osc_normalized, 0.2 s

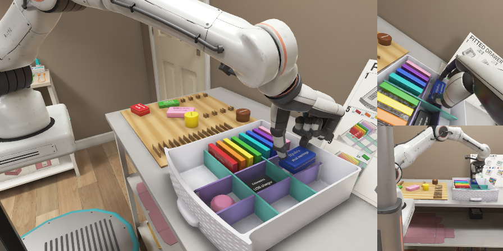R 647 -515 93, 11 5 -99, 99 1 11, 28, tips 21 34 177, 22 104 178, 9 63 90, -15 60 80, -31 60 72. Base. Camera 214 -832 406, 40 80 -45, 88 -47 -5

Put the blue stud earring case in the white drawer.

[-0.006, -0.002, -0.032, 0.000, 0.001, -0.014, 0.80, 0.000, 0.000, 0.000, 0.000, 0.000, 0.000, 0.000, 0.000, 0.000, 0.000, 0.000, 0.000, 0.000, 0.000, 0.000, 0.000, 0.000, 0.000]
